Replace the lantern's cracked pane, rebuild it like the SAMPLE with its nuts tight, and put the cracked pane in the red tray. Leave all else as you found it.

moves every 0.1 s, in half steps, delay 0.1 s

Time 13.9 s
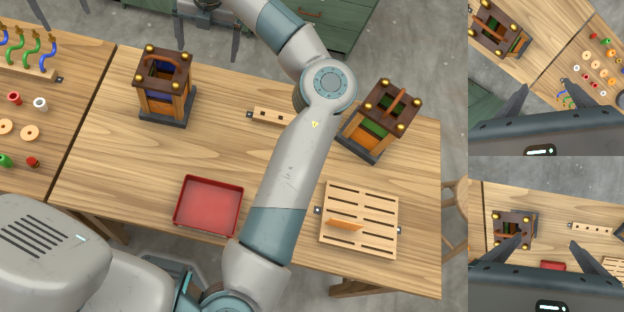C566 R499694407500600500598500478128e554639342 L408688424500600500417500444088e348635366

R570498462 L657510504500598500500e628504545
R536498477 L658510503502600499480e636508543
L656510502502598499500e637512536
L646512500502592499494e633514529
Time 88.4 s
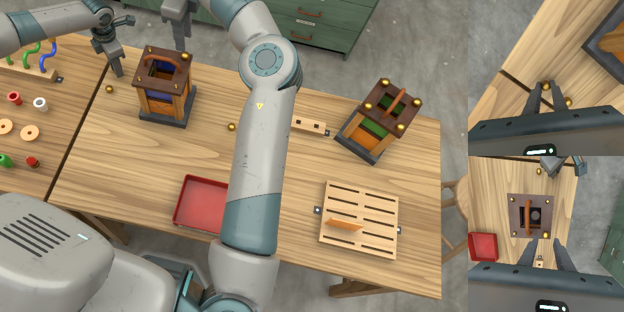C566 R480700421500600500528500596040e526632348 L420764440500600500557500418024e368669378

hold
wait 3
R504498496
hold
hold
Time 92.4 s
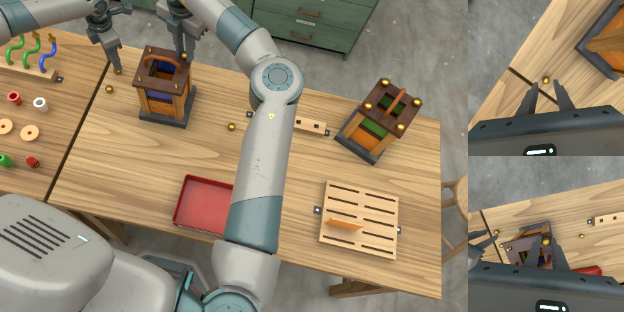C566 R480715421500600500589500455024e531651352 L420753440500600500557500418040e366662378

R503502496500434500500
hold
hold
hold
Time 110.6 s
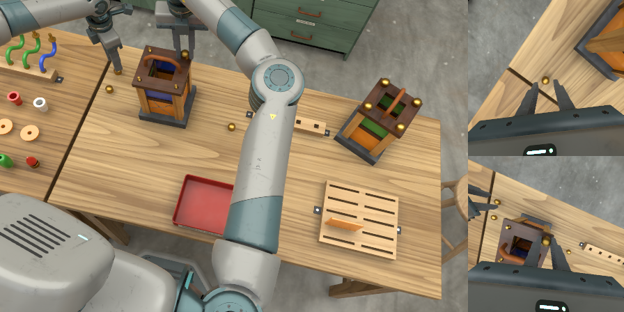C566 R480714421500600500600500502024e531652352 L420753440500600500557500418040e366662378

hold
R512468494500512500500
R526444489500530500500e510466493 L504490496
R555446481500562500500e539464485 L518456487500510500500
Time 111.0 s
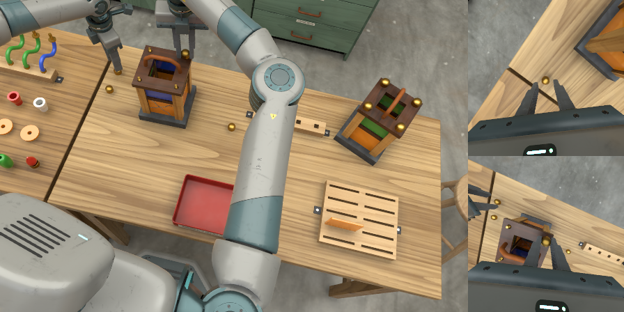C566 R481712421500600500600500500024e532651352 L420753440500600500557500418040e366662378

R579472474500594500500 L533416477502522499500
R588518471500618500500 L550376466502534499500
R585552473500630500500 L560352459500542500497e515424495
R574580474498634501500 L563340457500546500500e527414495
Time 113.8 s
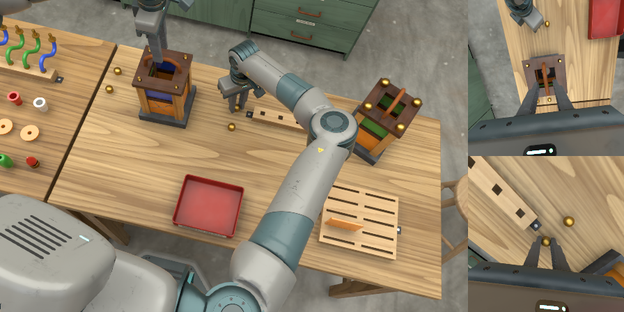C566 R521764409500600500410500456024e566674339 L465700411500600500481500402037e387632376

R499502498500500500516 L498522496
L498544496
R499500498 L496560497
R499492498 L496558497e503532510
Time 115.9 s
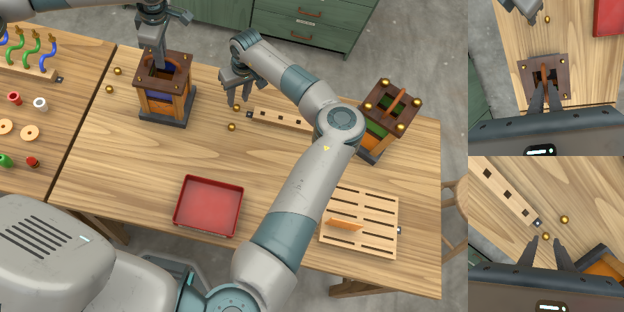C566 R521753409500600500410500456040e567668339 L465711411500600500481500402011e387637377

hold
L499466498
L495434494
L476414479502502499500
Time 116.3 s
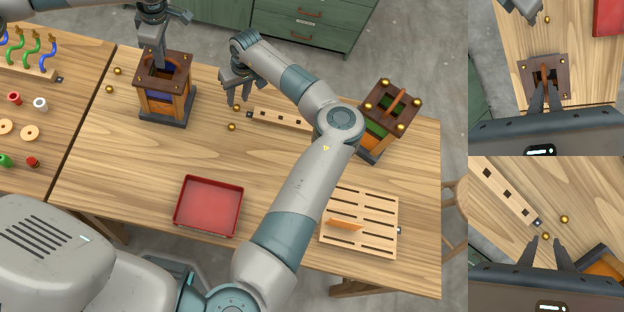C566 R521753409500600500410500456040e567668339 L465709411500600500481500402011e387637377

L448416459500506500500
L416438435500512500500e410466476
R494490496500498500497 L390456419500514500500e382474470
R472464494500486500500 L373476408500518500500e363486464
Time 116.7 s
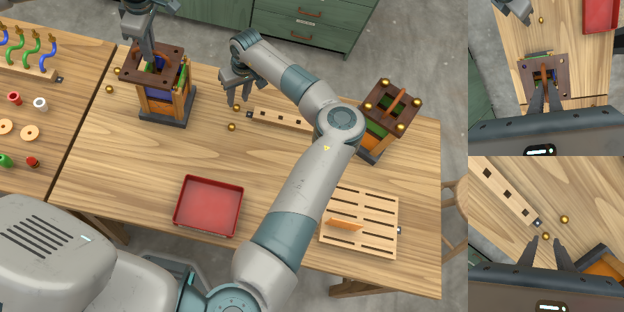C566 R521753409500600500410500456039e567668339 L457697405500600500478500403011e379631374

R445430489500472500497 L367490401498518501500e359498459
R419398482500460500500 L369516400498520501500e363518459
R402378480500452500497 L376546406498522501500e373536461
R394366477500448500500 L397584420498524501500e393554471
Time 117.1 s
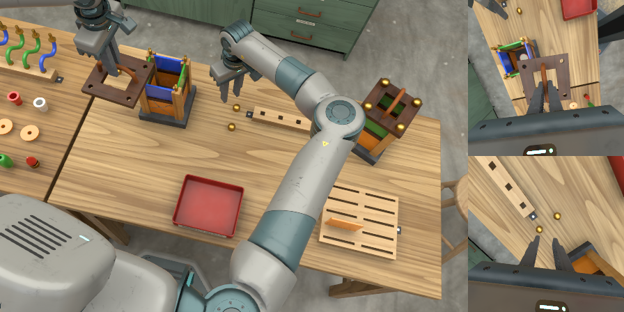C566 R512742408500600500417500444031e565664340 L437697390500600501468501405011e357629368

R393362478500446500496 L419616438498524501500e419568482
R393362475500446500500 L446640456498522501500e449578497
R393364475500446500500 L467654470498520501500e471588508
R388370474499444498500 L478658480498520501500e487588513
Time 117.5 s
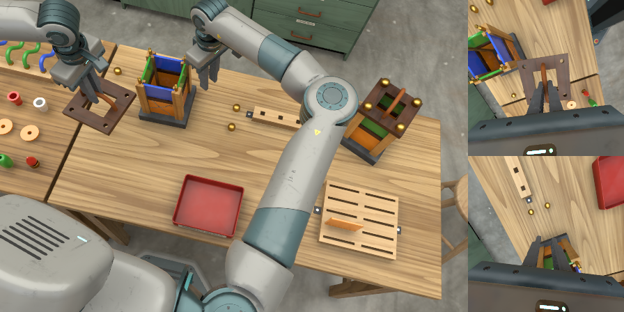C566 R496721405500600500437500422027e557652343 L424715381500600501456501410011e342638364

R381384473499444498500 L486654485500518500500e496584515
R368424470500444500500 L489636488500516500500
R363468468500446500497 L492616488500512500500
R383510472498456501500 L494594492500510500500
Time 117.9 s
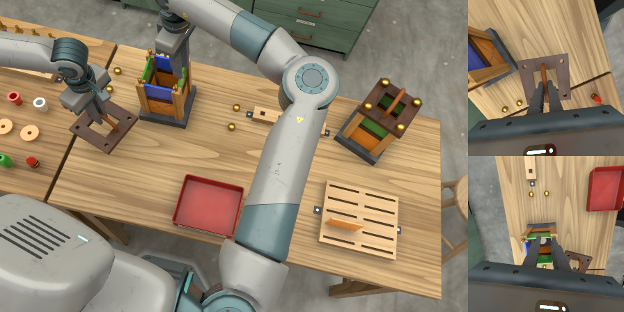C566 R473705400500600500467501406024e541642348 L421741379500600500447500415011e340653366

R411534480498468501500 L496578493
R449534488 L500566496
R476522492501492502500 L500558496
L501540497
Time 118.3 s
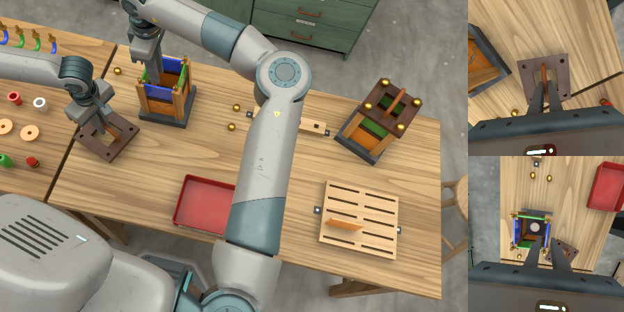C566 R462709398500600500480500402024e533644350 L421753379500600500445500416011e341661367

R500500496 L501522497
hold
L501500497
hold
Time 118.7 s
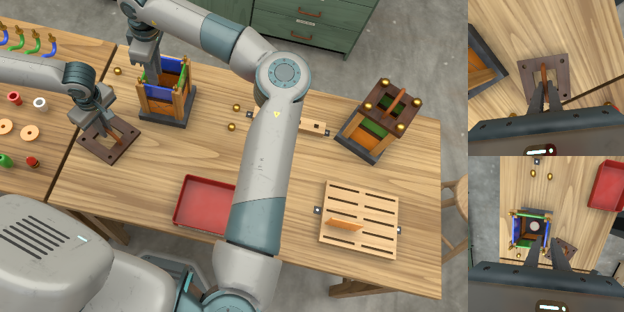C566 R462710398500600500480500402024e533645350 L421756378500600500445500416011e341662368

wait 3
R504498498
hold
hold
R504520496e501508502
R506540495
R507560496
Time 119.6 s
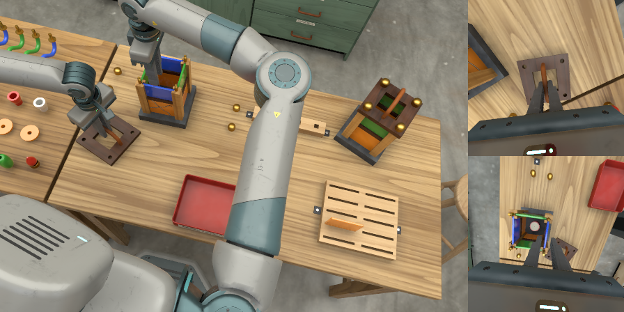C566 R462711398500600500480500402024e533645350 L421756378500600500445500416011e341662368

R505566497
R504568498
R501560497
R501542497
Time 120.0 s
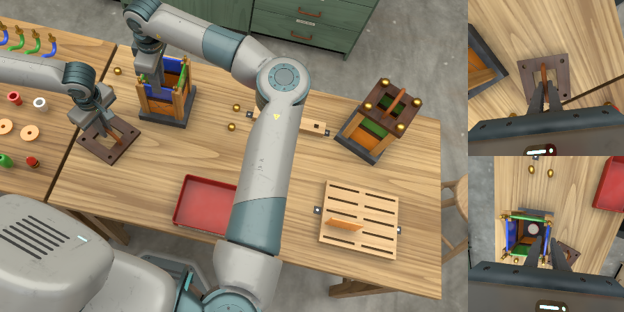C566 R463723398500600500480500402024e534651351 L421756378500600500445500416011e341662368

hold
hold
hold
hold
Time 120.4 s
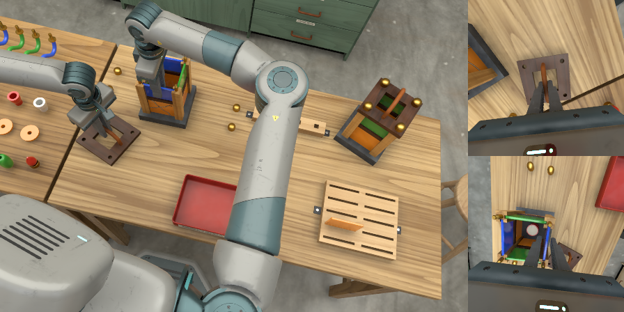C566 R463726398500600500480500402024e534653351 L421756378500600500445500416011e341662368

R503498496500500500476
hold
hold
R501498497
hold
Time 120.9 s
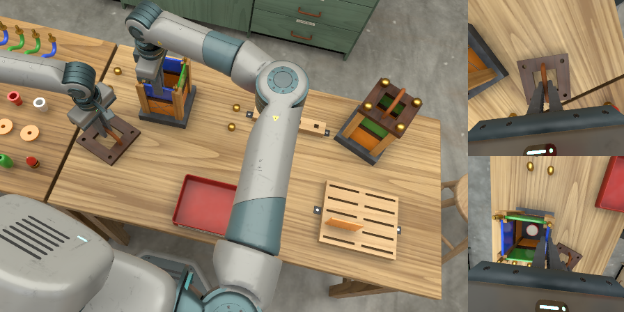C566 R463726398500600500480500402005e534653351 L421756378500600500445500416011e341662368

hold
R501462497
R501426497 L501500497500502500525
R501392497
R503378496
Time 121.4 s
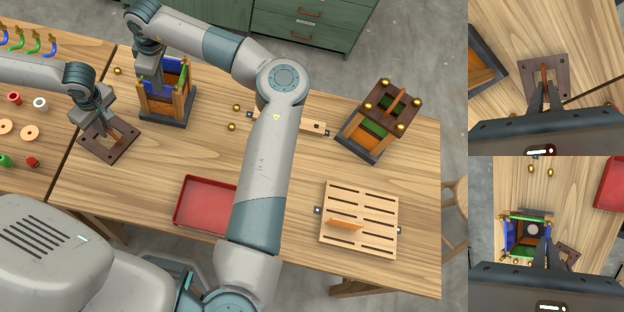C566 R463720398500600500480500402005e534651351 L421756378500600500445500417029e341662368

R515378490
R534388483 L503492496
R577420466 L503460496
R615454449 L504422498500498500500e497452495
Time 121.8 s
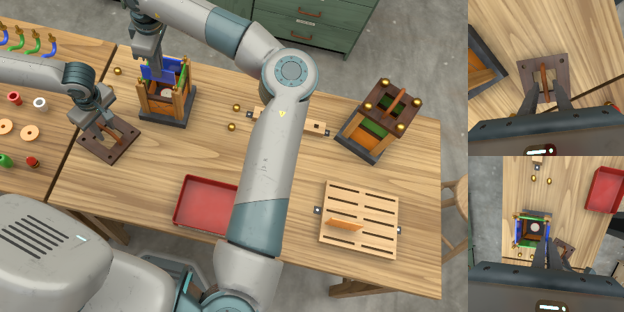C566 R465702397500600500480500402005e535641349 L421756378500600500444500417036e341662368

R647480437 L516388505502494499500
R662496430e650502433 L530370510500490500497
R665506428498502501500e650510424 L550362519500484500500
R664514426e644514416 L565358527500478500497
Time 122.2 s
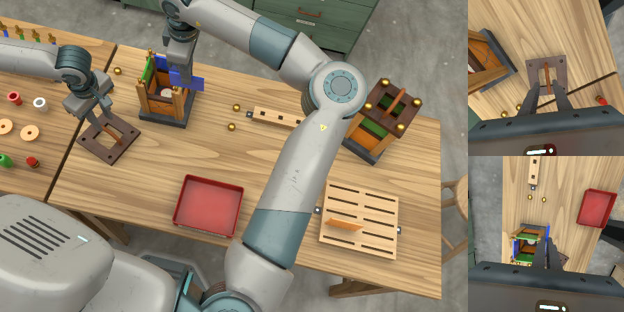C566 R490698386499600501480501402005e561638338 L424737380500600500448500414033e342651367

R662526427 L577358533500474500500
R662536427499502498500 L583360536500470500500
R661546428 L598374543498470501500
R657552430 L612394549500468500500e619442527
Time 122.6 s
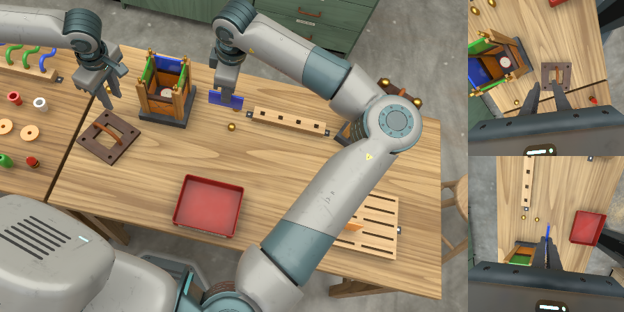C566 R513702377499600501479501402005e578641327 L435718385500600500460500408032e350642369

R655558431 L625428553500470500500e633454529
R654562431 L629460556500472500500
R652564432 L609496548500476500500
R651564431497502499500e581548376 L582518537502482499500
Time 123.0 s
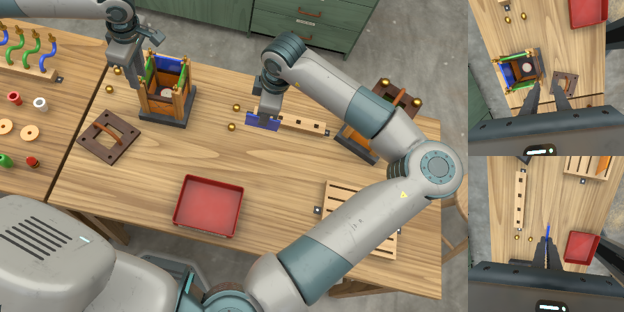C566 R540713365500600501479501402005e600651304 L456707395500600499477499403032e374633374

R649562431e572540372 L547524521
R649562431499502498500
R649562431
R649562431
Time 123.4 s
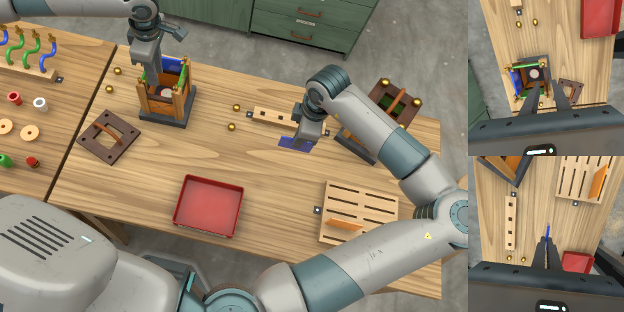C566 R564723355500600500478500402005e611657283 L462710398500600500481500402032e380635376

R650562433
R650564433
R646560435499502498500
R635558439
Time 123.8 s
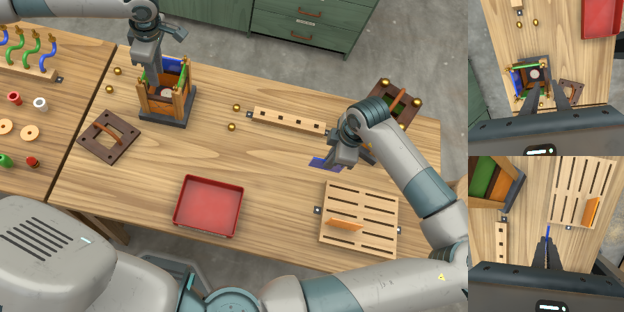C566 R585732346499600500478500402005e615662269 L462710398500600500481500402032e380635376

R609558449
R578556463
R545542477 L497498499
hold
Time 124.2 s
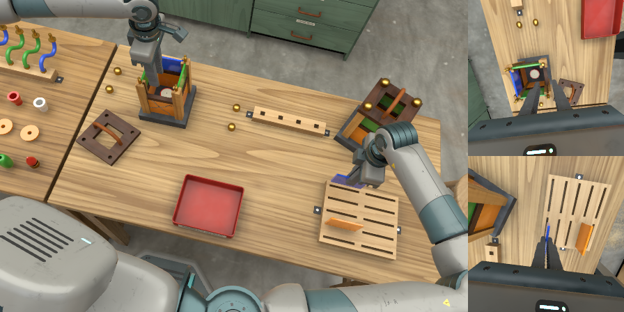C566 R603743338500600500477499403005e617666255 L462710398500600500481500402032e380635376

hold
hold
hold
hold
hold
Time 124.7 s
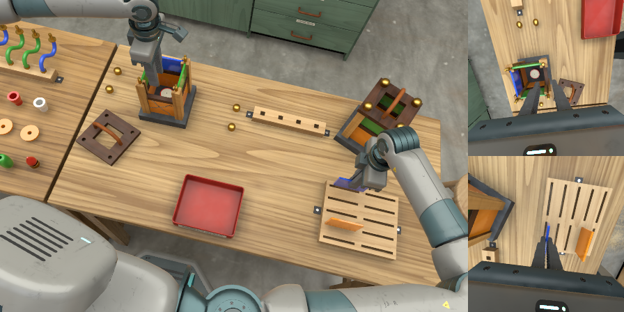C566 R604744338500600500477500403005e617667254 L462710398500600500481500402032e380635376

R496496500
R494496501
hold
hold
hold
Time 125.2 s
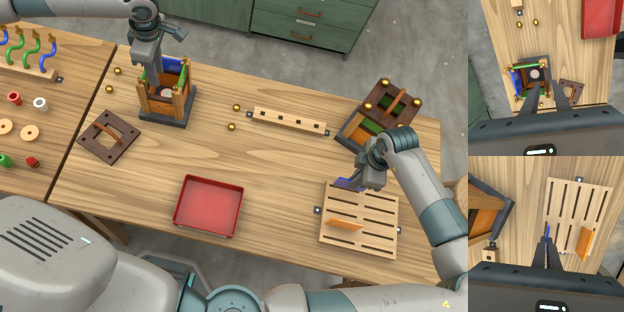C566 R603744338500600500477500403005e617667255 L462710398500600500481500402032e380635376

R496512502e502498508 L496526497
R496526504503500501500e500500513 L496552497
R496532506 L496578497
R496528506 L498586501
R496522502 L499588498
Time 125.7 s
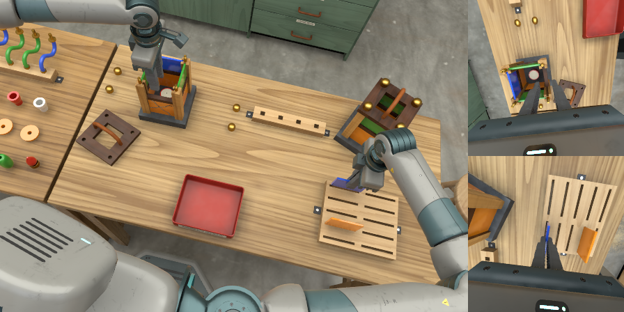C566 R603748339500600500477500403005e617667256 L462718398500600500481500402032e380641377

R497518499 L499588498e513546512
L498584496e510548511
L496576497e509542509
L496554497
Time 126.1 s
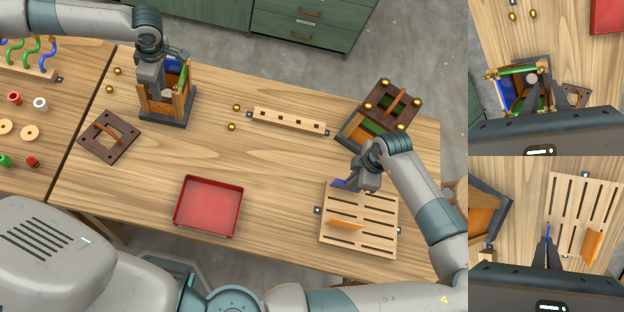C566 R603750339499600501477501403005e617667256 L463730398500600500481500402032e381646379

R497504499
hold
hold
hold
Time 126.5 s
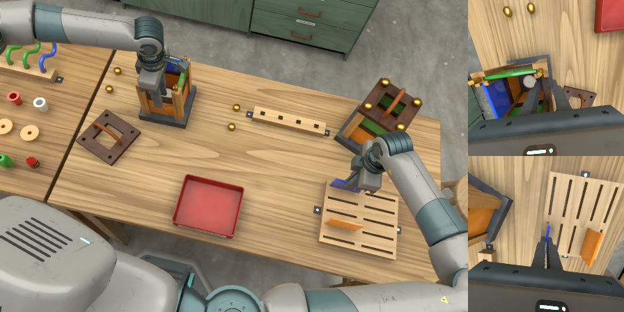C566 R603750339499600501477500403005e617667256 L462737398500600500481500402032e381650379

R497504499499500498500 L497498499500500500468
hold
hold
hold
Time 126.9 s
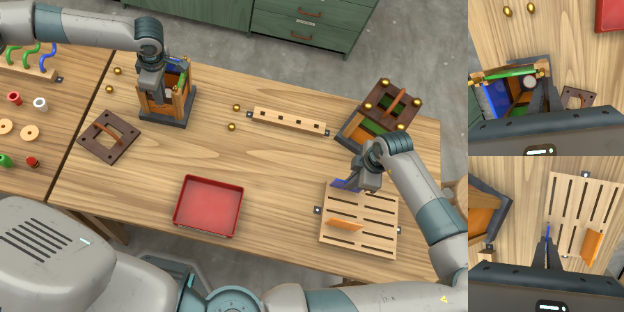C566 R603751339499600500477500403005e617667256 L462737398500600500481500402013e381650379

L499498498
hold
hold
R497508499 L497466499
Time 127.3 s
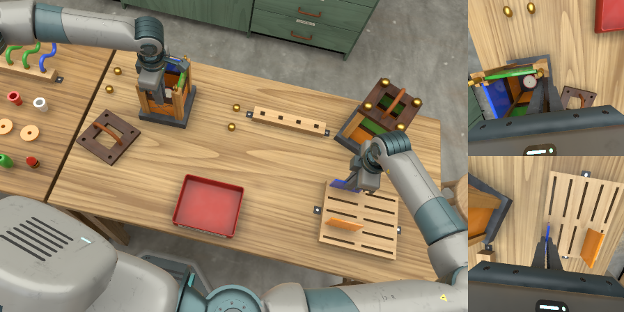C566 R603751339500600500477500403005e617667257 L462737398500600500481500402013e381650379

R497520499 L497432499
R496522497 L497402499
L496390497e501442488
L497384499e502438486
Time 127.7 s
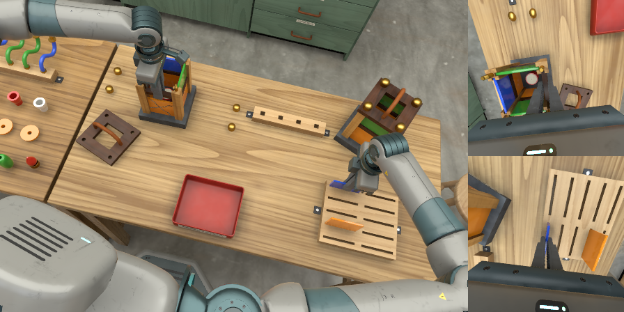C566 R603755339500600500477500403005e617668257 L462725398500600500481500402013e380644378

L493386499e502442486
L471400510e484456486
L441420525e461466484
L406450545
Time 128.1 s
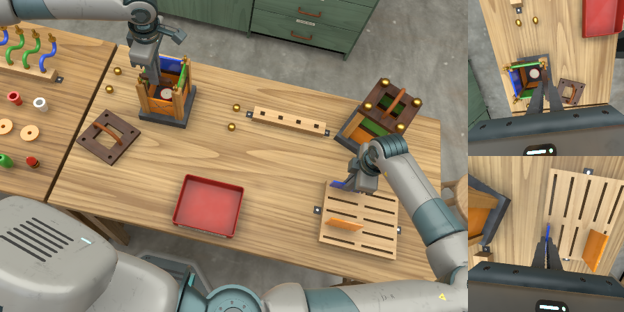C566 R603755339500600501477501403005e617668257 L459709399500600500481500402013e377635375

L378474560
L362490568
L354496571e409516479
L355498569e414514476
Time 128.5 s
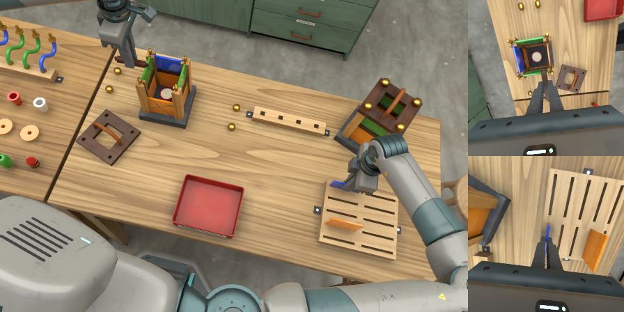C566 R603755339500600500477500403005e617668257 L443706408501600500481500402013e366636373

L361498566
L379498557
L400498546
L434498529
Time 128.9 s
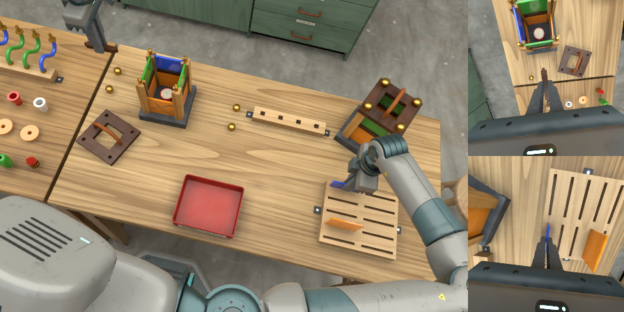C566 R603755339500600500477501403005e617668257 L420706419501600500481500402013e351639369

L462498514
hold
hold
hold
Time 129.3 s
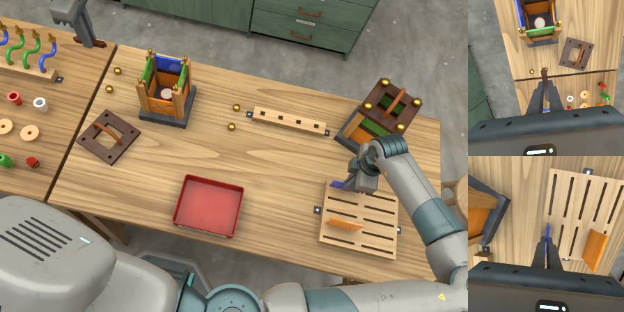C566 R603755339500600500477500403005e617668257 L416706421500600500481500402013e349640368

hold
hold
R497498499500500500519
hold
hold
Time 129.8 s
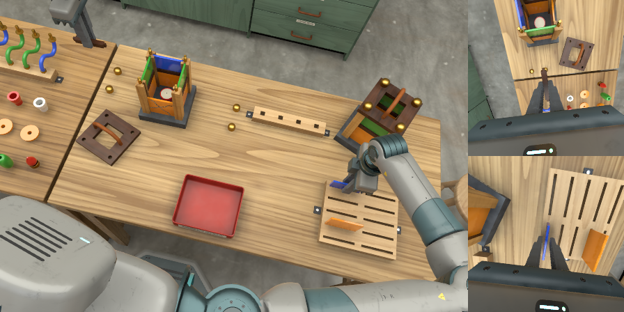C566 R603755339500600500477500403024e617668257 L416706421500600500481500402013e349640368

hold
R499492498
R497460499
R492426502
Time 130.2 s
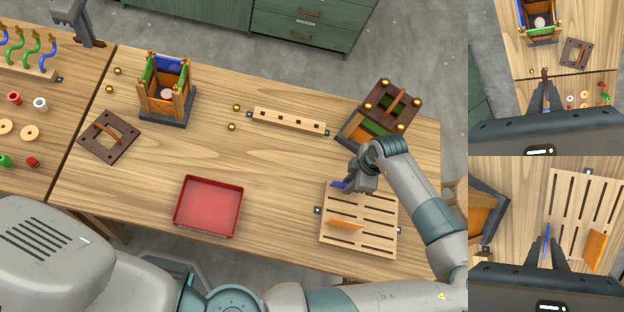C566 R603754339500600500477500403024e617668257 L416706421500600500481500402013e349640368

R461406515
R427406528
R392420543
R370432552500498500500e486474592 Le504504503
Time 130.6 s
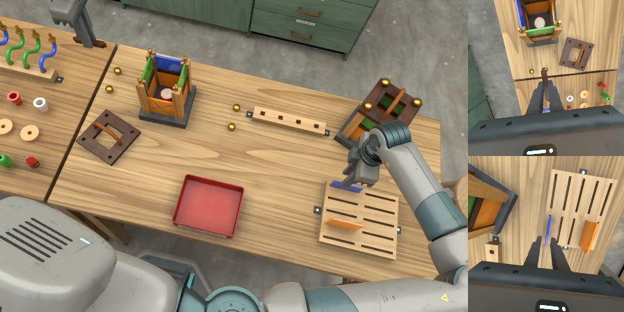C566 R597741342500600501477501403024e617666258 L416706421500600500481500402013e349640368

R359440558e480472607
R353442559e471470620
R353442559e466470623 Le505496502
R353442559e457466627
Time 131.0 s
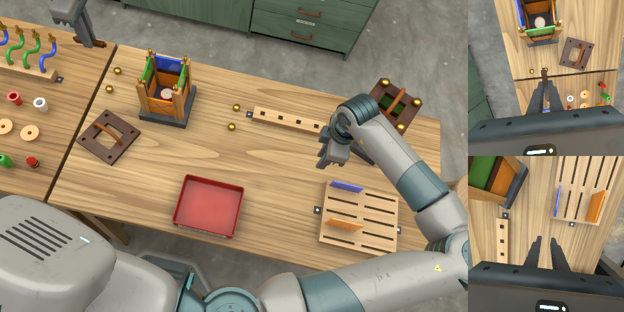C566 R575732351500600501478501402024e614662272 L416706421500600500481500402013e349640368

R353442559
R351444560
R351444560 L499498498
R353446559498498501500
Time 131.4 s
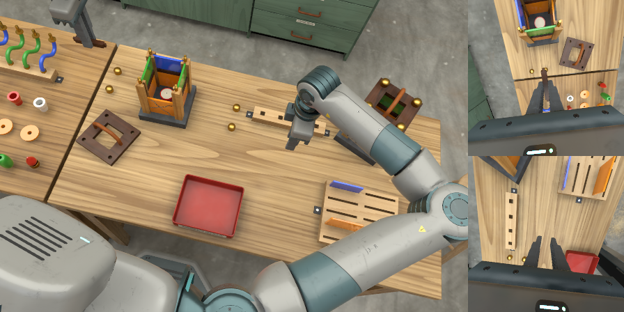C566 R550722362500600501478501402024e605655297 L416706421500600500481500402013e349639368

R352444557e414462626
R353444559e405458622
R350446558
R351450560
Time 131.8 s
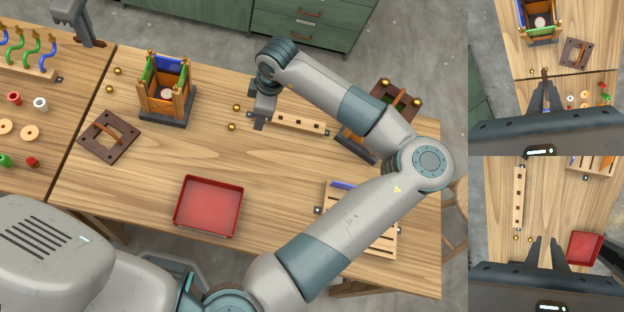C566 R527714372500600499479499402024e591649316 L416706421500600500481500402013e349639368

R349454561503498501500
R349460561
R347470561e369478595
R347478561e364478586
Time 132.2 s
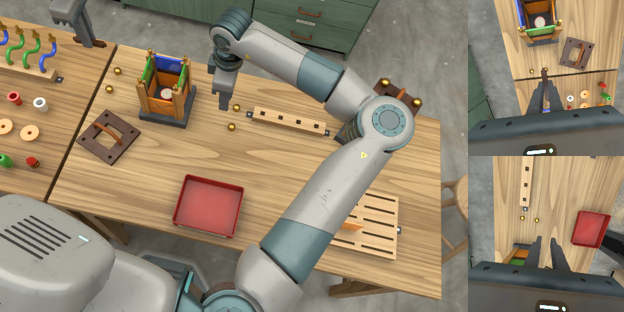C566 R506708381500600500479500402024e577645329 L416706421500600500481500402013e349639368

R346484562
R346490560
R351494560
R360500555
